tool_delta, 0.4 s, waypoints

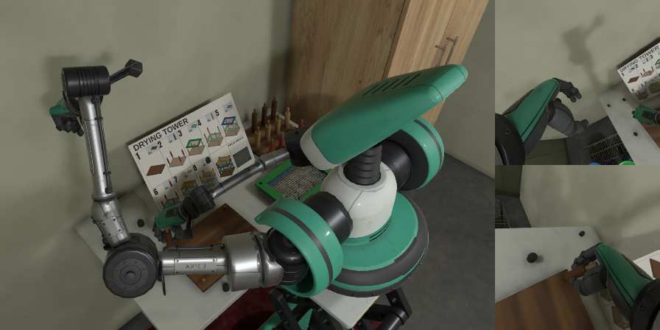R -221 1068 730, -4 100 1, -99 -4 15, 15, tips 15 32 124, 23 62 125, 6 61 124, -10 43 56, -22 42 51. L -323 591 662, -1 100 -1, 70 0 -71, 48, tips 15 -16 124, 24 -78 125, 7 -78 125, -10 -40 66, -22 -39 60. Base. Camera 1139, 1 71 70, 100 -2 0

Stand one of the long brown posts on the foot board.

R500500499500500500502t500499500i500502500m500501500r500500500l500500500 L500500500500500500501t500500500i500500500m500500500r500500500l500500500 B500500500
